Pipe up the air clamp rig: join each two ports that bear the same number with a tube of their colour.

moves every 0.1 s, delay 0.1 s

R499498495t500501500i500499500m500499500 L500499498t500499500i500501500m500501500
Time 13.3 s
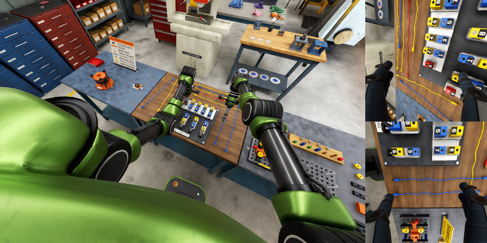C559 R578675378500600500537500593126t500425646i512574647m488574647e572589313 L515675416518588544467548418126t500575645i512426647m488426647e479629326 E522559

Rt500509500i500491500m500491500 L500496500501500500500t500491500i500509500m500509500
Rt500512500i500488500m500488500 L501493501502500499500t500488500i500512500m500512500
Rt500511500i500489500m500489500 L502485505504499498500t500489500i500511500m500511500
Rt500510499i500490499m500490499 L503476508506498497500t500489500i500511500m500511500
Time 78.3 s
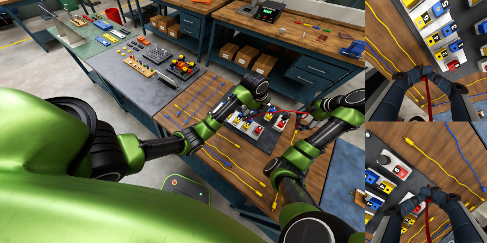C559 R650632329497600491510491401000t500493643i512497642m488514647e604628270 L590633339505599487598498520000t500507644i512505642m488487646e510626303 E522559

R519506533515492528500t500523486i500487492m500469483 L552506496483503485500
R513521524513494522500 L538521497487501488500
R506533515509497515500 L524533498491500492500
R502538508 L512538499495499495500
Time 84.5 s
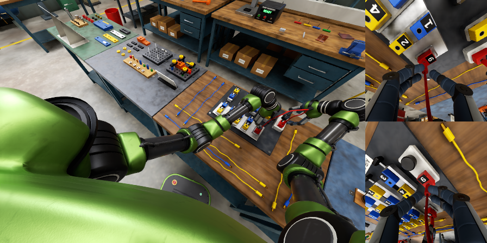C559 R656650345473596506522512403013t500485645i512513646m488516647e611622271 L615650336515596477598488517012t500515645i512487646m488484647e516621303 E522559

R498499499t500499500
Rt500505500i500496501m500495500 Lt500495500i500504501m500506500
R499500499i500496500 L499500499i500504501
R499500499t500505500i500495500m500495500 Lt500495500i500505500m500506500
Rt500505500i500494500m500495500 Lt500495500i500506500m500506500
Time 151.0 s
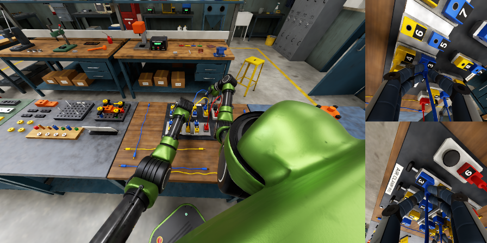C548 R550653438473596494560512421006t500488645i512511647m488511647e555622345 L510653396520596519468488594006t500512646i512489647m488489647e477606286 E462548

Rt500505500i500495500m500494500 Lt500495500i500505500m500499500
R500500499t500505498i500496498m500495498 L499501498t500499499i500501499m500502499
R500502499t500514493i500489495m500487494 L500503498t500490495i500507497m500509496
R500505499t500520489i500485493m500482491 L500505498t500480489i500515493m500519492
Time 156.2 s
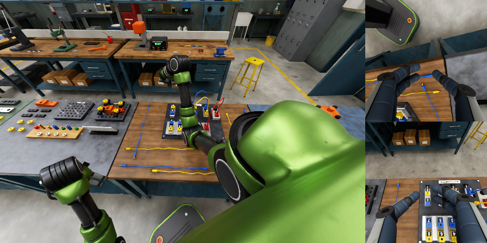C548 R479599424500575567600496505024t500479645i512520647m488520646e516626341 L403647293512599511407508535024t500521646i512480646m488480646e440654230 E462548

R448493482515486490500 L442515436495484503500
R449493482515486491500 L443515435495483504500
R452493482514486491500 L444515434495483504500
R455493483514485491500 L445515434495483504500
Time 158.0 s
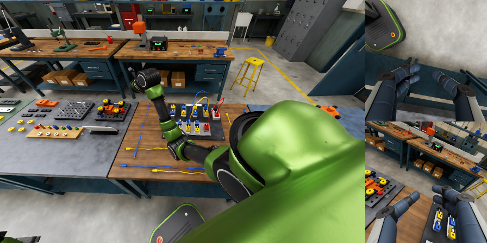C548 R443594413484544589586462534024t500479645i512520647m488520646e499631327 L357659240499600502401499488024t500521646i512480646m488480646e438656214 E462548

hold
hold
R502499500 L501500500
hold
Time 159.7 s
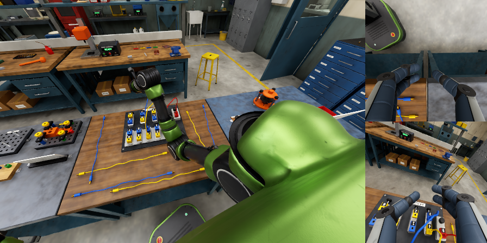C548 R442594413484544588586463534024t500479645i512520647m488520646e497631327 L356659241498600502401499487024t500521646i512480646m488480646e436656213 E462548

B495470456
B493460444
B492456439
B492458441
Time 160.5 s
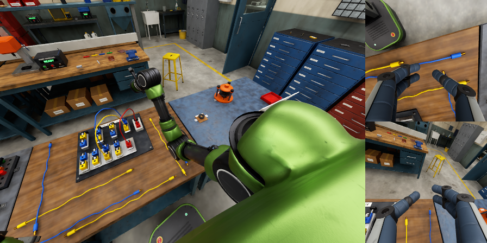C549 R443594412484544588586463534024t500479645i512520647m488520646e497631326 L356658240498600501401498488024t500521646i512480646m488480646e435656212 E462548

hold
hold
hold
hold
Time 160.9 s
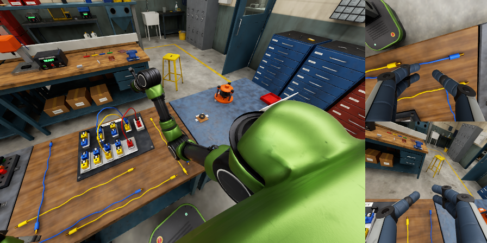C548 R444594413484544589586462534024t500479645i512520647m488520646e500631328 L357659241499600502401499488024t500521646i512480646m488480646e439656214 E462548

hold
hold
hold
L497500501497500498500t500497500i500503500m500503500
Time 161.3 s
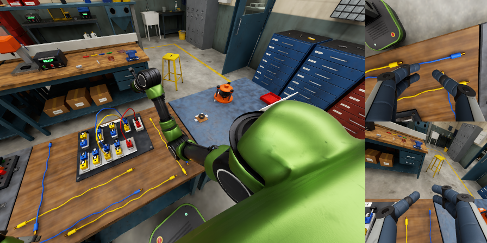C548 R443594413484544589586462534024t500479645i512520647m488520646e499631327 L357659241499600502401499488024t500521646i512480646m488480646e438656214 E462548

L493500504493500495500t500491497i500506498m500506498
L485500510486500491500t500498500i500502500m500503500
L477500516480500486500t500491497i500506498m500506498
L469499521475500483500t500483493i500513496m500513496
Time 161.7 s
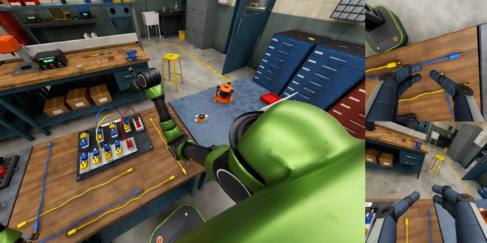C548 R443594413484544589586462534024t500479645i512520647m488520646e499631328 L355659242503600495401503487014t500515644i512484645m488484646e433655217 E462548

L466498524472500481500t500503501i500499501m500498501
L467498524471500481500m500495502
L470499523471500481500
L475501519470500481500
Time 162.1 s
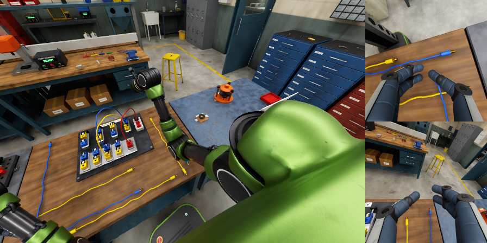C548 R444594413484544589586462534024t500479645i512520647m488520646e500631327 L344659249526589462404521483013t500515645i512485646m488485646e414646230 E462548

L480504516470500482500
L486509512472501484500
L490514509476502486500
L495519505482502490500
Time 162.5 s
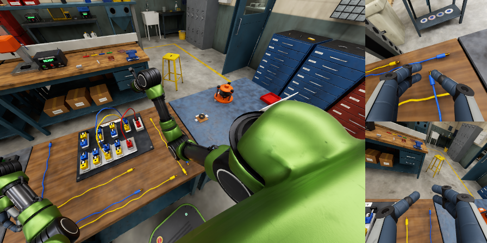C548 R444594413484544589586462534024t500479645i512520647m488520646e500631327 L337660254541568439409532475017t500518645i512483646m488484646e400633243 E462548

L498521502488502494500
L500519500
L501513499
L501508499
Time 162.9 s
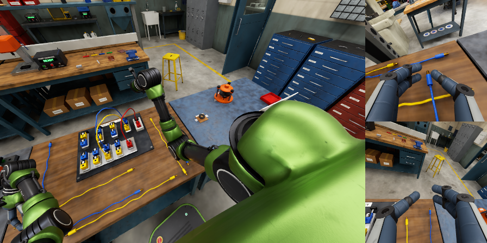C548 R444594413484544589586462534024t500479645i512520647m488520646e500631327 L336667255545551427412536471017t500518645i512483646m488484646e396626249 E462548

hold
hold
hold
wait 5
L503502499500501500500t500498500i500501500m500501500
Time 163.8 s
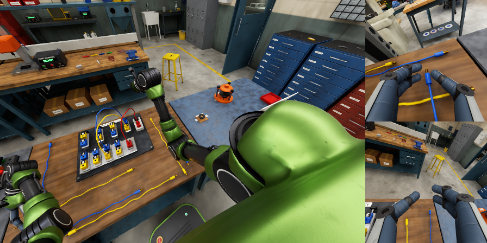C548 R444594413484544589586462534024t500479645i512520647m488520646e500631327 L336668255545552427411536471017t500518645i512483646m488484646e396626249 E462548

L505505500t500493497i500505498m500505498
L506509500500502500500t500497499i500502499m500502499
L507512501500503500500t500501501i500500501m500499501
L506513500i500498501
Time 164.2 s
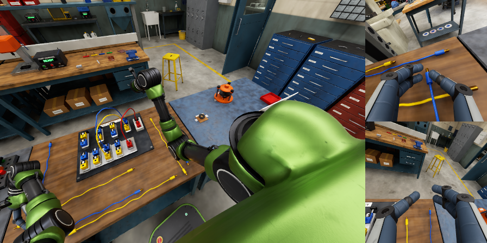C548 R444594413484544589586462534024t500479645i512520647m488520646e500631327 L337671255544552427411536472010t500514644i512486645m488486645e397627249 E462548

L504511500m500498501
L503508500
L502506500
hold
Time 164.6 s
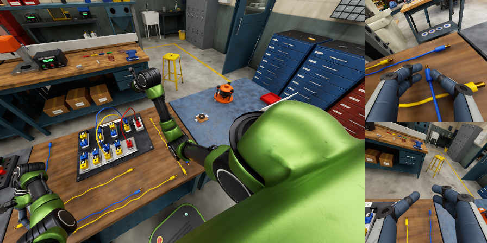C548 R444594413484544589586462534024t500479645i512520647m488520646e500631327 L338674255543551426411536474015t500516646i512484646m488484647e398628249 E462548

hold
L503501500500499500500
L506501502500497500500
L508501503500495500500
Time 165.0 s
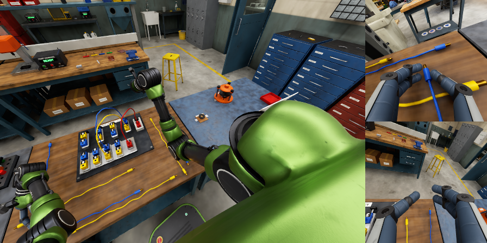C548 R444594413484544589586462534024t500479645i512520647m488520646e500631327 L338675255543551426411536473015t500517646i512484646m488484647e398628249 E462548

L509500504500494500500
L509499504500493500500
L509499503500493500500
L507502502
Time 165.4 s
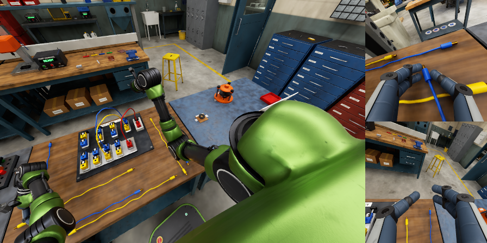C548 R444594413484544589586462534024t500479645i512520647m488520646e500631327 L341676257548551429413536467015t500517646i512484646m488484647e397627250 E462548

L505505500
hold
Lt500501500
Lt500502500
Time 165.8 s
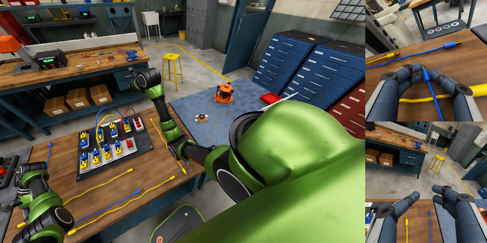C548 R444594413484544589586462534024t500479645i512520647m488520646e499631327 L341676258550551430414536464014t500515645i512484646m488484647e396626250 E462548

hold
Lt500503501
hold
Lt500498501i500504500m500505500
hold
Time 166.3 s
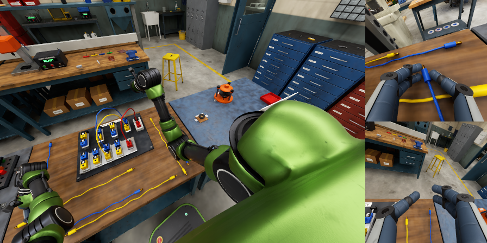C548 R443594413484544589586462534024t500479645i512520647m488520646e499631327 L341676258550551430414536464014t500515644i512484646m488484647e396626251 E462548

Lt500497501i500504500m500505500
L502503499t500502501i500505500m500500499
Lm500500499
Li500505500
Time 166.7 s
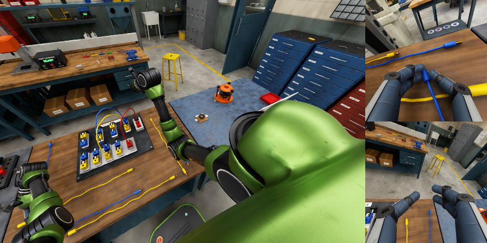C548 R443594413484544589586462534024t500479645i512520647m488520646e499631327 L341676258550551430414536464008t500513645i512489646m488486647e396626251 E462548

Li500505500
Li500505500
Lt500490496i500507496m500509496
Lt500479489i500515491m500519492
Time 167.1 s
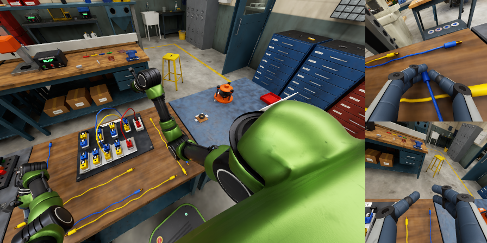C548 R443594413484544589586462534024t500479645i512520647m488520646e499631327 L341676258550551430414536464005t500513645i512495647m488485647e396626251 E462548

Lt500471482i500521487m500526487
Lt500475484i500517490m500527487
Lt500478486m500528486
Lt500479488i500513492
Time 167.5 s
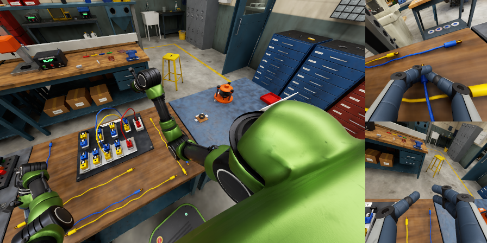C548 R444594413484544589586462534024t500479645i512520647m488520646e499631327 L341677258551551430414537464000t500506641i512503642m488485646e396626251 E462548

hold
hold
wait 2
L502499499
L502496499m500529485
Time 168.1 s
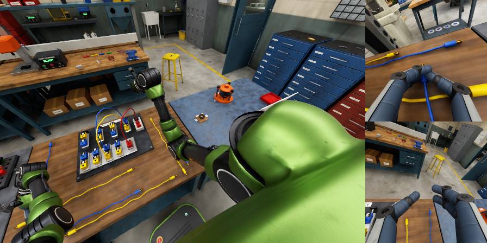C548 R444594413484544589586462534024t500479645i512520647m488520646e499631327 L341677258551551431414537464000t500506641i512503642m488486646e396626250 E462548

L499489499502500502500
L494479499506500504500t500481490i500512493m500528486
L487473498512501507500t500487494i500507496m500524489
L478470497520503511500t500492497i500503498m500519491
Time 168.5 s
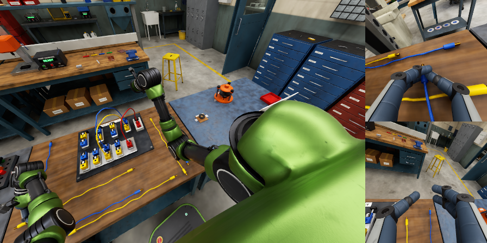C548 R444594413484544589586462534024t500479645i512520647m488520646e500631327 L341674257550553432414536465000t500506641i512503642m488486646e397627249 E462548

L471472495526505515500t500495499i500501500m500516493
L465476493529506517500
L465479493531507519500t500493497
L467483492531507519500
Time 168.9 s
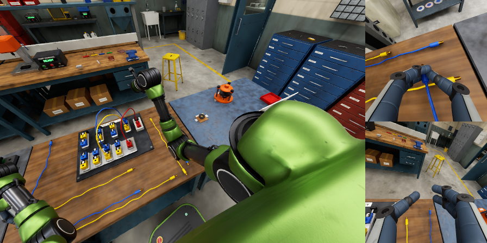C548 R444594413484544589586462534024t500479645i512520647m488520646e500631327 L330665257535579450406529480000t500509643i512501643m488486646e398632243 E462548

L472486492531507519500
L477488492530507519500
L483490494526506517500
L489492495520504513500
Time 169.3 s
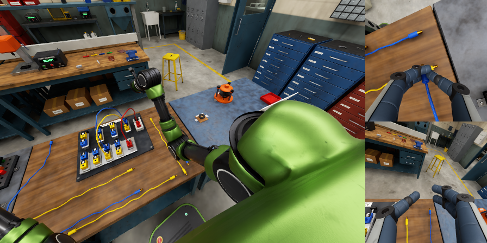C548 R444594413484544589586462534024t500479645i512520647m488520646e500631327 L320661255513597479401512495000t500508643i512501643m488486646e401638233 E462548

L494495497513503508500
hold
hold
hold
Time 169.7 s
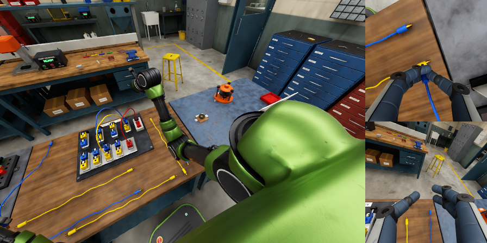C548 R444594413484544589586462534024t500479645i512520647m488520646e500631327 L317660255503600493400503500000t500508643i512501643m488486646e404642228 E462548

hold
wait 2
R506499494t500503499i500498499m500498499
R510499487t500513496i500489497m500490497
R518499475t500503499i500497499m500498499 Lm500517493
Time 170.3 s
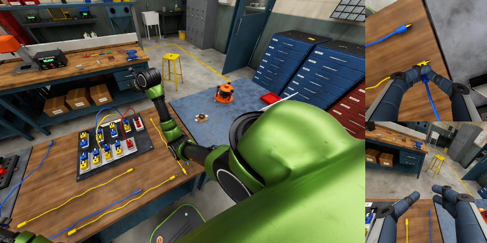C548 R444594413484544589586462534024t500479645i512520647m488520646e500631327 L317660255503600493400503500000t500508643i512501643m488486646e405642228 E462548

R525500465t500513495i500489497m500490497
R530499458t500496503i500503502m500502502
R531500456t500505499i500496499m500496500
R526500463t500492503i500506502m500504502
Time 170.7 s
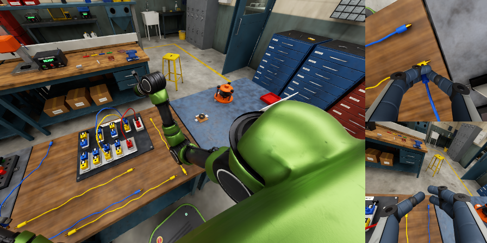C548 R450594403484544589586462534005t500490642i512511645m488512644e503636323 L317660255503600493400503500000t500509643i512501643m488486646e405642228 E462548

R519500473m500503501
R512500485t500494502
R506500493
R503499497
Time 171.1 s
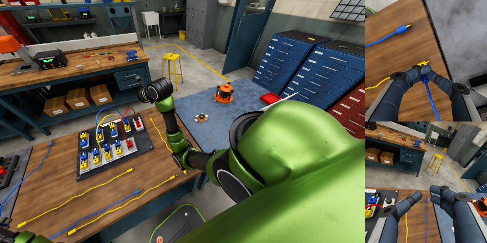C548 R457594393484544589586462534016t500483645i512516646m488516646e505640319 L317660255503600493400503500000t500509643i512501643m488486646e404642228 E462548

hold
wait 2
L502499500
L503499501 B500501500
L504499503 B500502501
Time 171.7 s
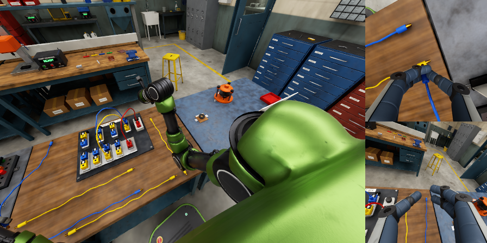C548 R458594392484544589586462534018t500482645i512517646m488516646e505640319 L317660255503600493400503500000t500509643i512501643m488486646e404642228 E462548

L505499504 B501504502
L506499506 B501505503
L508499507 B501506503
L510500509500501500500t500493498m500517492 B501507504
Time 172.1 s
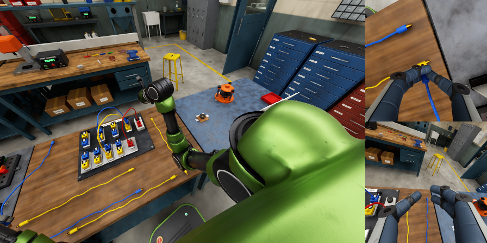C548 R458594392484544589586462534018t500482645i512517646m488516646e505640318 L318660256503600493400503500000t500509643i512501643m488486646e405642228 E462548

L512499511 B502509504
L513499513 B502510505
L514499514500501500500 B502510505
L515499515500502500500 B502511506
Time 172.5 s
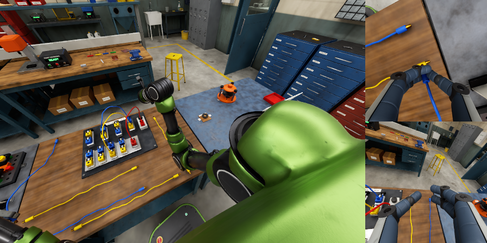C548 R458594392484544589586462534018t500482645i512517646m488516646e505640319 L322660260503600493400503501000t500509644i512501643m488487646e407643229 E462548

L518499516 B503512506
L519499517501502500500 B503514507
L519500519501502500500 B503514507
L520499520 B503515508
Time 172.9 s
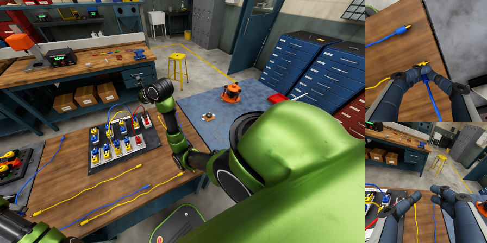C548 R458594392484544589586462534018t500482645i512517646m488516646e504640318 L326660264503600493400503502000t500509644i512501643m488487646e409644230 E462548

L521499520500502500500 B503515508
L523499521500502500500 B503516508
L523499521500502500500 B503516508
L524499522500502500500 B503517508
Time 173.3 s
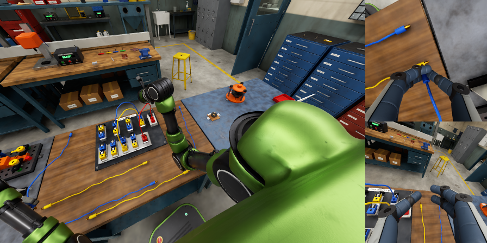C548 R458594392484544589586462534018t500482645i512517646m488516646e504640318 L333660271503600494400503504000t500509644i512501643m488487646e412645232 E462548

L524499522500502500500 B503517509
L525499522500502500500 B503517509
L525499522500502500500 B503517509
L526499522500503500500 B503517509
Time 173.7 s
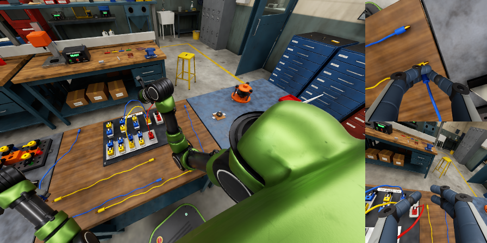C548 R458594392484544589586462534018t500482645i512517646m488516646e505640318 L341660279502600493400503507000t500509644i512501643m488487646e417646235 E462548

L526499522 B503517509
L525499521500502499500 B503517508
L525499521501502499500 B504517508
L524499521501502500500 B504516508
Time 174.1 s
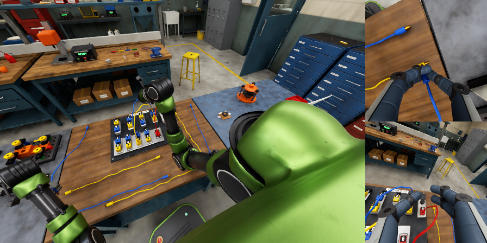C548 R458594392484544589586462534018t500482645i512517646m488516646e505640318 L349660287502600493401503510000t500509644i512501643m488487646e420647237 E462548

L524500520500502500500 B503515508
L523500519500502500500 B502515508
L524499517500502500500 B502515508
L522499516500502500500 B503514507
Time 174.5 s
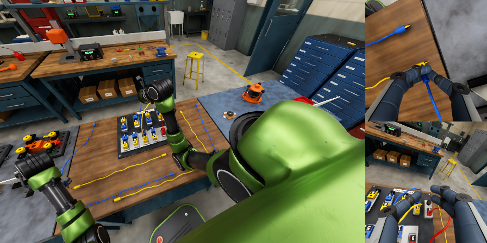C548 R458594392484544589586462534018t500482645i512517646m488516646e505640318 L357660293502600493401503512000t500509644i512501643m488487646e423647239 E462548

L520499516500502500500 B503513506
L519499516 B503512506
L518499514500502500500 B502511506
L517499512 B502510506
